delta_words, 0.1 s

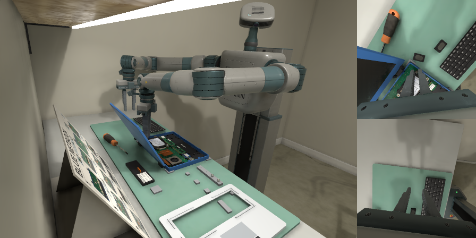R -264 359 1133, 0 100 0, 85 0 53, 38. L -131 416 906, 0 100 0, 20 0 98, 13. Base. Camera 462, 2 34 94, 100 -6 0

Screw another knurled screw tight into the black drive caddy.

R right 0 L away 1 ccw 36 open 9 B500500500
